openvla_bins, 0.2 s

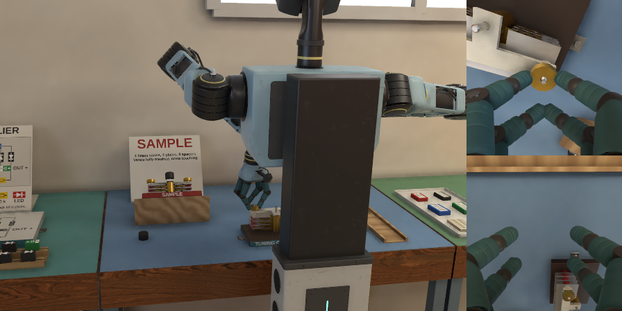R 356 66 1711, -11 96 25, 20 27 -94, 50, tips 18 -33 131, 19 33 131, -19 33 131, -19 -33 131. L 54 145 1631, -6 94 34, -87 12 -48, 20, tips 19 17 130, 19 -19 131, -19 -5 126, -19 5 126. Base. Camera 666, 2 -96 -26

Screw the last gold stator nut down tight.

128 128 128 128 128 128 114 128 128 128 128 128 128 128 128 128 128 128 128 130 128 129 127 164 137 10 128 129 128 127 128 127 128 128 128 128 128 128 128 128 128
